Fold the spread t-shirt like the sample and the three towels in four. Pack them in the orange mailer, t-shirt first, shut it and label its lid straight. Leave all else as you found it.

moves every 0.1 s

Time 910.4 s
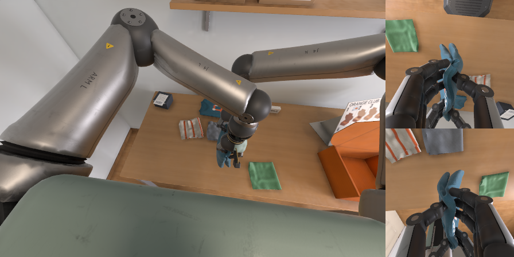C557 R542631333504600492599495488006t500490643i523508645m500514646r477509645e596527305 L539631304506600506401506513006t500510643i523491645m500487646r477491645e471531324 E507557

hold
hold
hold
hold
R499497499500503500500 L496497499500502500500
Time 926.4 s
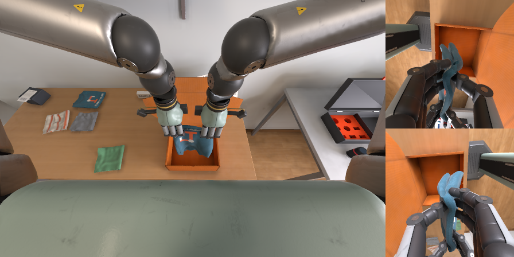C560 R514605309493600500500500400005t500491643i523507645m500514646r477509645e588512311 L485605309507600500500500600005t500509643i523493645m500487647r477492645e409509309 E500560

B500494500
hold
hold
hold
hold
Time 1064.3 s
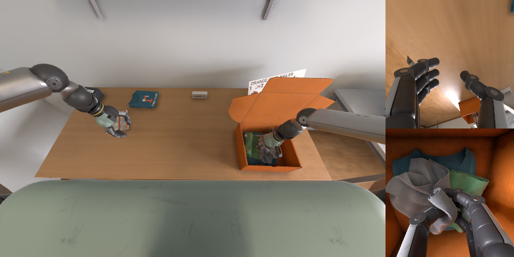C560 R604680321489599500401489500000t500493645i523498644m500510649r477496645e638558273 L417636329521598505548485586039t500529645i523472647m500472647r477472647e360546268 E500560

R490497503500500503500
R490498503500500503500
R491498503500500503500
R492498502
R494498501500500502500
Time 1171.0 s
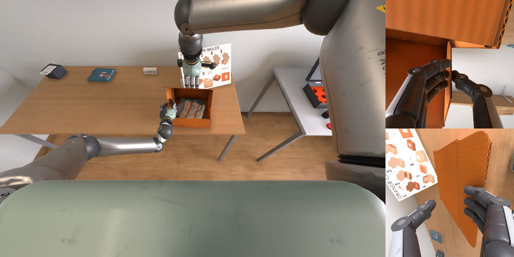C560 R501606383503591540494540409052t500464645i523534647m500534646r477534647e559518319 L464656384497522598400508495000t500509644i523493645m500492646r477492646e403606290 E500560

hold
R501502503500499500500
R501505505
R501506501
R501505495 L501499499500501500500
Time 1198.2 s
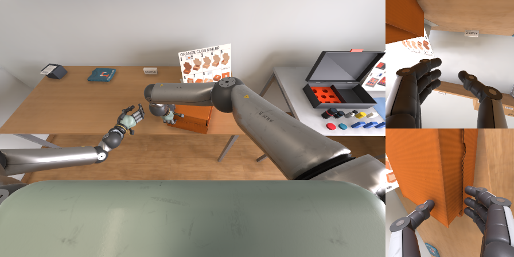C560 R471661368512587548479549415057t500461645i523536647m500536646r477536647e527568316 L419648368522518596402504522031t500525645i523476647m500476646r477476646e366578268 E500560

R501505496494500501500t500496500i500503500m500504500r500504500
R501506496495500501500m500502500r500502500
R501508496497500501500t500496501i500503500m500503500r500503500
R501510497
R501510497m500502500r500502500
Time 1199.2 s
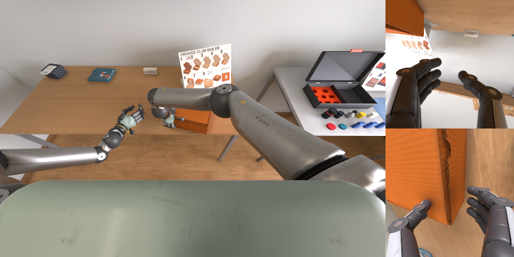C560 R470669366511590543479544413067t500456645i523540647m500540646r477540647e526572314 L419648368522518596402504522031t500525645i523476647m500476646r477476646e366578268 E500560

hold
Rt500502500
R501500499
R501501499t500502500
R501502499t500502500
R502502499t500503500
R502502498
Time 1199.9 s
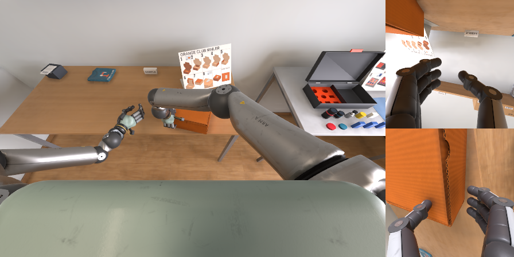C560 R470670366511590543479544413066t500457645i523540647m500540646r477540647e526573314 L419648368522518596402504522031t500525645i523476647m500476646r477476646e366578268 E500560

R501503498
R501503499
R501502499t500501500
R501501499
R501501499
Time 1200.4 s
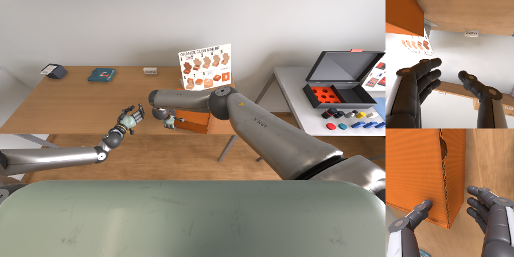C560 R470671366511590543479544413065t500458645i523540647m500540646r477540647e525574313 L419648368522518596402504522031t500525645i523476647m500476646r477476646e366578268 E500560

R501501499
hold
hold
hold
R502495499
R502490499t500501499
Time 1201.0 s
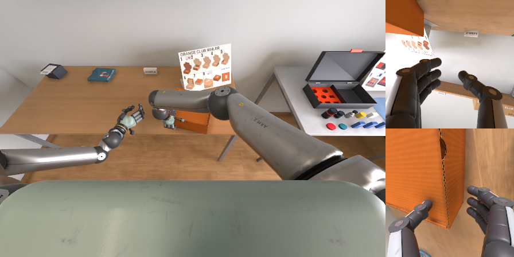C560 R470672366511590543479544413065t500458645i523540647m500540646r477540647e525574313 L419648368522518596402504522031t500525645i523476647m500476646r477476646e366578268 E500560

R505487497t500500499
R510487495t500499500
R518489493
R524492491
R525496490
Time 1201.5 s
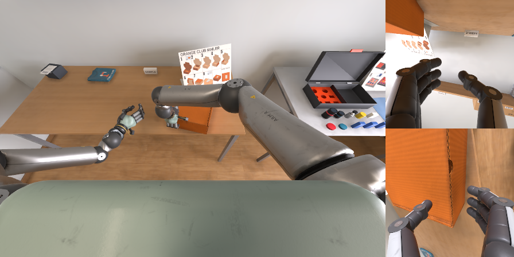C560 R476666364510590543479544413065t500457645i523540647m500540646r477540647e535570318 L419648368522518596402504522031t500525645i523476647m500476646r477476646e367578268 E500560

R524498491
R523499492
R523499493
R523499494
R521499494
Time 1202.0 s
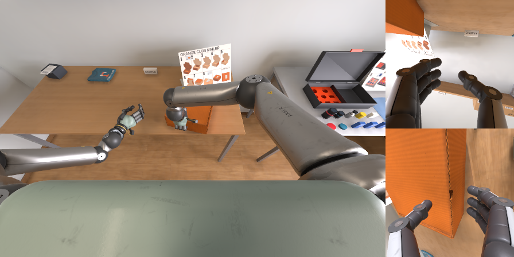C560 R488665360510590543479544413066t500457645i523540647m500540646r477540647e548570321 L419648368522518596402504522031t500525645i523476647m500476646r477476646e366578268 E500560

R517500495
R512500497
R507499498
hold
hold
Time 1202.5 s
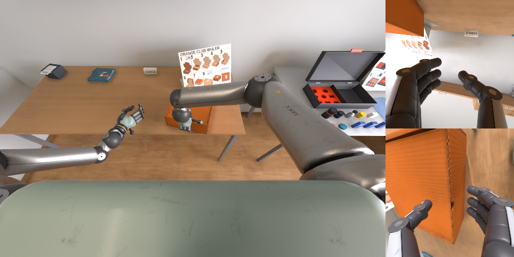C560 R494665359510590543479544413066t500457645i523540647m500540646r477540647e553570322 L419648368522518596402504522031t500525645i523476647m500476646r477476646e366578268 E500560

hold
R505500498501500500500
R509501497
R513502497502500500500
R516502497504500499500
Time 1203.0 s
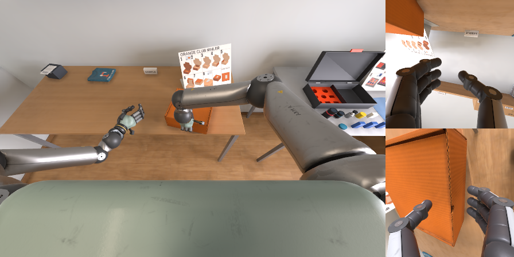C560 R497666358511589544479546414066t500457645i523540647m500540646r477540647e555570322 L419648368522518596402504522031t500525645i523476647m500476646r477476646e366578268 E500560

R519503497504500499500
R520503497504500499500
R520503497504500499500
R519504497504500499500i500501500
R519504497504500499500e510499500
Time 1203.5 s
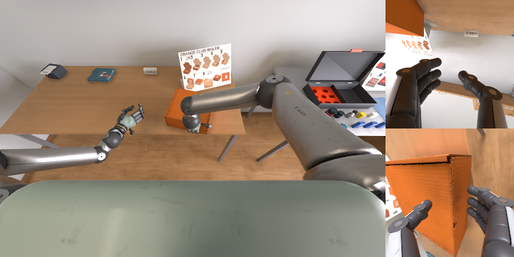C560 R507668357512585551480552417066t500457645i523540647m500540646r477540647e563571321 L419648368522518596402504522031t500525645i523476647m500476646r477476646e366578268 E500560

R519504499504500499500
R519504502505500499500
R518504504505500499500
R512503505
R506500505
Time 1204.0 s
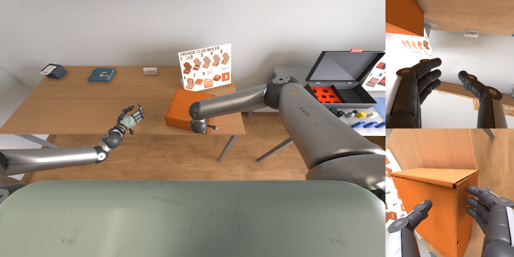C560 R516671359514581557481559421066t500457645i523541647m500540646r477540647e568571321 L419648368522518596402503522031t500525645i523476647m500476646r477476646e366578268 E500560

R505499505500498500500
R506499505500496500500
R507499506500496500500
R507499506500496500500
R507499506500495501500
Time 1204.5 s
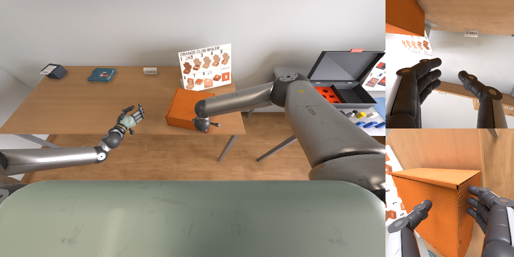C560 R519670363511581558486559420066t500457645i523542647m500541646r477541647e573568321 L419648368522518596402503522031t500525645i523476647m500476646r477476646e366578268 E500560

R507499506500495501500i500499499
R507499507501495500500
R506499507501495500500
R506499507500495500500i500498500
R506499506500496500500
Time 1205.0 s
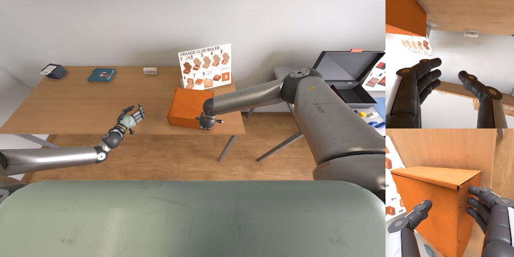C560 R521670367505581559493559419066t500457645i523542646m500541646r477541647e578565321 L419648368522518596402504522031t500525645i523476647m500476646r477476646e366578268 E500560

R506500505500496500500
R505499505
R503499504500498501500
R502500502500498500500
R502499500i500498501
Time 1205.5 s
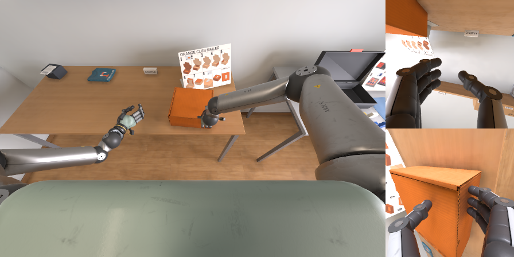C560 R523670370502581559497559419066t500457645i523541646m500541646r477541647e581563321 L419648368522518596402504522031t500525645i523476647m500476646r477476646e366578268 E500560

hold
hold
hold
R501498497 L502499499499500497500
R501496494 L504500499499499494500
R501494492i500500499 L505500499499498491500
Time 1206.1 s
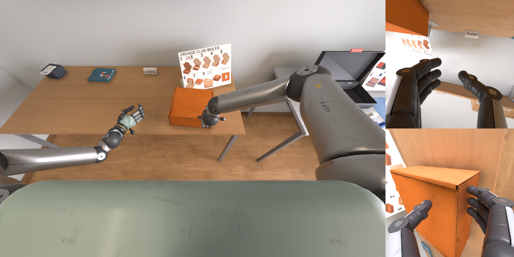C560 R523670369502581559497559419066t500457645i523540647m500541646r477541647e581562321 L419648368522518596403508521031t500525645i523476647m500476646r477476646e366578268 E500560

R501492490500500501500t500501500i500500499m500499500r500499500 L506501498498497488500t500501500
R502490491499501503500 L507501498497497486500
R502489493497503505500t500502500i500498500m500498500r500498500 L508501499497497485500
R503487495496505507500t500502500i500499500m500499500r500499500 L507501499497497485500
R504486496496505508500t500508499i500496500m500496500r500496500e515491496 L507501499497497485500i500499500m500499500r500499500
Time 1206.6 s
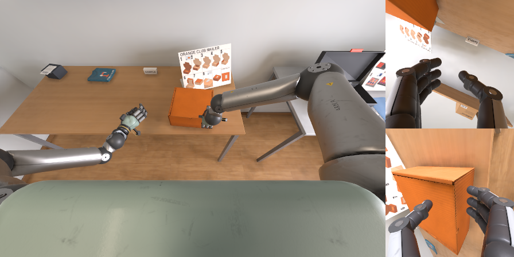C560 R524664365499583556490555417064t500458645i523539646m500540646r477539647e587560320 L422650368521517596407534514032t500526645i523476647m500476646r477476646e367581268 E500560

R504485495496505509500t500503500i500498500m500497500r500497500e515489495 L507501499497497485500
R503484496496505509500t500504500i500498500e517492494 L508501498497497485500
R504484497495505508500t500511498i500493499m500493499r500493499e517493494 L508501498497497484500
R505485496495505508500t500503500i500497500m500497500r500497500 L508501499497496484500t500501500m500499500
R504485496496505509500t500503500 L507501499497496485500
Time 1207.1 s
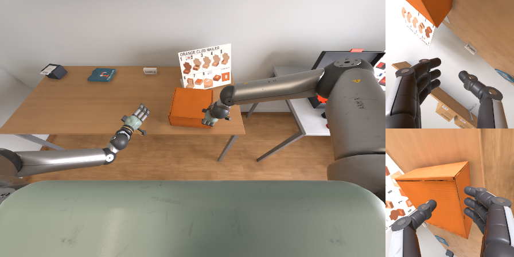C560 R525657363491587549474545415049t500467644i523533646m500534646r477533646e596555316 L426651368520517596421561506033t500526645i523475647m500475647r477475646e369585268 E500560

R504485496495506509500t500507500i500496500m500496500r500496500 L507502498497497485500e504504505
R505484496494507509500t500500501i500497500m500497500r500497500 L507501499497497485500
R505485496492509509500t500504500 L507501499497497485500i500499500r500499500
R505486495491510509500t500499500 L508501499497497484500
R505486495492510509500t500502500i500497500m500497500r500496500 L507501499497497485500
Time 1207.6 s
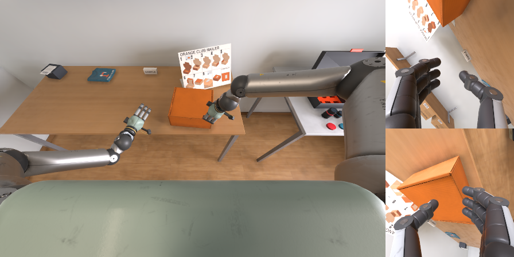C560 R527649361482590540454528416044t500470645i523531646m500531646r477531646e605552312 L429652368520517597442582497035t500527645i523475647m500475647r477475647e371587269 E500560

R506485495492509509500t500504500i500498500m500498500r500498500 L507501499497496485500
R506485496492510509500t500511498i500495499m500495499r500495499 L507501498497496484500t500501500m500499500
R506485495491510509500t500502500i500499500m500498500r500498500 L507501498497497484500
R506486494491509509500t500502500i500496500m500496500r500496500 L507502499497497485500
R507486495492510509500t500499501i500497501m500497501r500496501 L507502499497497485500
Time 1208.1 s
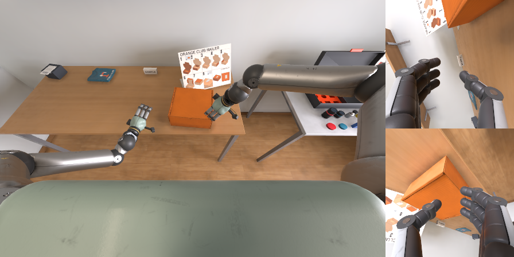C560 R529641359473591530436506423035t500475644i523527646m500527646r477527646e612550307 L433653368518517597469594489036t500527645i523475647m500474647r477474647e372590269 E500560

R507487495492510509500t500501501i500496501m500496501 L507501499498497485500i500499500r500499500
R506487495492509508500i500496500m500496500r500497500 L507501498498497486500e505504504
R506489495493507507500t500505499i500498499m500498499r500498499 L506500498498497488500
R505490496495506506500t500501500i500499500m500499500r500498500 L504500499498498490500
R503494496496505504500t500502500i500499500m500499500 L503501499498499493500
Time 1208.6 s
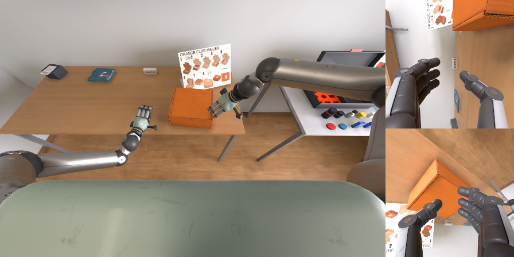C560 R532635356464590523425487435028t500477644i523523646m500523646r477522646e618550301 L435654368518517597494598484036t500528645i523474647m500474647r477473647e374593270 E500560

R501496498498502502500t500508497i500496499m500496499r500495499 L502500499499499497500
Rt500500501i500498500m500498500r500499500
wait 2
Rt500498500
Rt500499500
hold
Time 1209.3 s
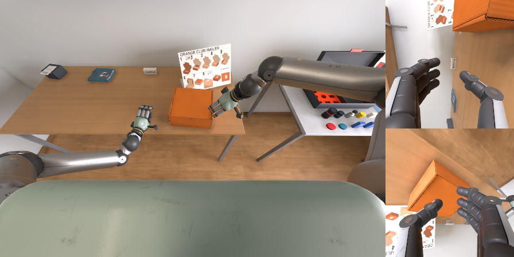C560 R532634356463590522424484436026t500478645i523521646m500521646r477521647e619550301 L436655368517518597497598483036t500528645i523474647m500474647r477473647e374593270 E500560

L500498499
hold
L500499499
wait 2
B500501500
B501504500
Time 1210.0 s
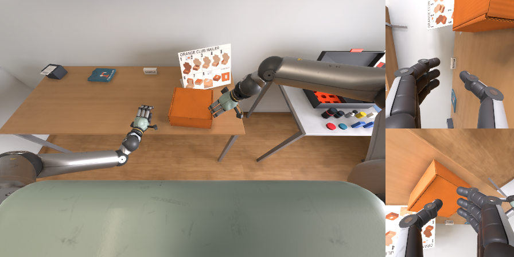C560 R532634356463590522424484436026t500477645i523521646m500521646r477521647e619550301 L436655368517518597496598483036t500528645i523474647m500474647r477473647e374593270 E500560

B503508500
B504513500
B505517500
B507521500
B508525500
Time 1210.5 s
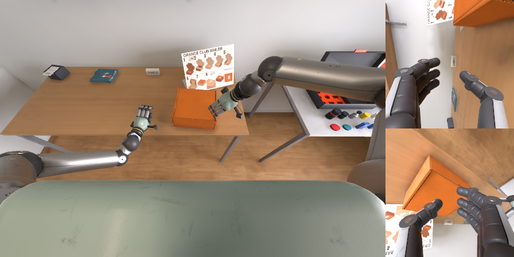C560 R532634356462590522425484436026t500477645i523521646m500521646r477521647e619550301 L436654368517518597496598483036t500528645i523474647m500474647r477473647e374593270 E500560

B509529500
B511533500
B512537500
B513541500
B514544500
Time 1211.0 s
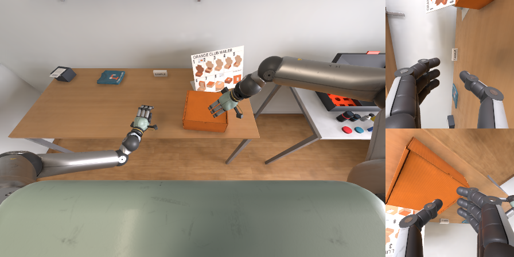C560 R532634356462590522425484436026t500477645i523521646m500521646r477521647e618550301 L435654368517518597496598483036t500528645i523474647m500474647r477473647e373593270 E500560

R498499499 B515547500
B517551500
B518554500
B518557500
B519559500
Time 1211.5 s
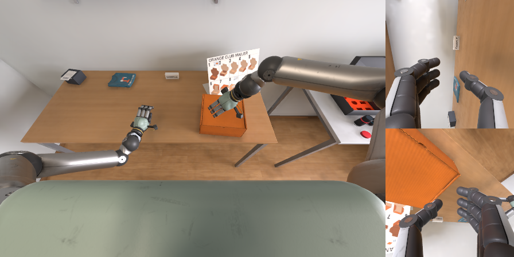C560 R532634356462590522425484436026t500477645i523521646m500521646r477521647e615550302 L436654368517518597496598483036t500528645i523474647m500474647r477473647e370593271 E500560

B520561500
B521563500
B521565500
B521567500
B522568500
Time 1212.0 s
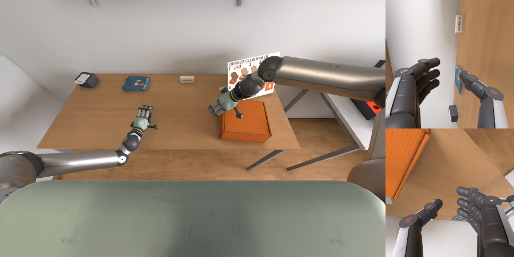C560 R532634356463590522424484436026t500477645i523521646m500521646r477521647e619550301 L436655368517518597496598483036t500528645i523474647m500474647r477473647e374593270 E500560

B523570500
B523570500
B522571500
B522571500
B523572500
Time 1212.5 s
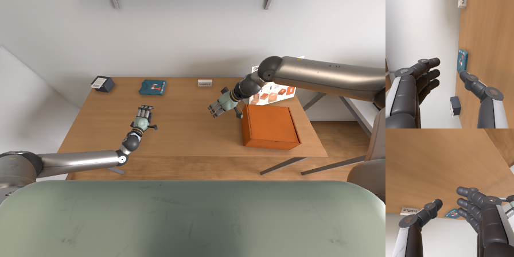C560 R532634356463590522425484436026t500477645i523521646m500521646r477521647e619550301 L436655368517518597496598483036t500528645i523474647m500474647r477473647e374593270 E500560

B523570500
B523570500
B522569501
B522569500
B522568500
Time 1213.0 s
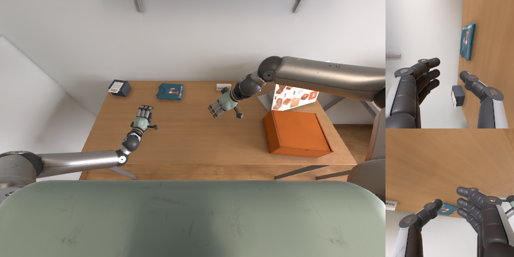C560 R532634356463590522424484436026t500477645i523521646m500521646r477521647e619550301 L436655368517518597497598483036t500528645i523474647m500474647r477473647e374593269 E500560

B522567500
B521564500
B520561500
B519560500
B518557500
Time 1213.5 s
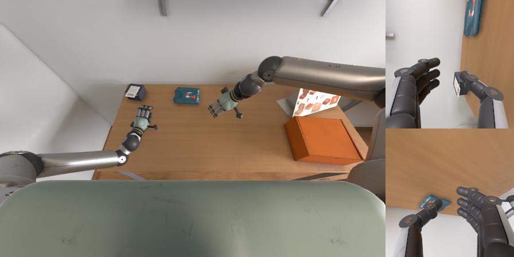C560 R532634356463590522424484436026t500477645i523521646m500521646r477521647e619550301 L436655368517518597497598483036t500528645i523474647m500474647r477473647e374593269 E500560

B517554500
B517553500
B516550500
B515546500
B514542500
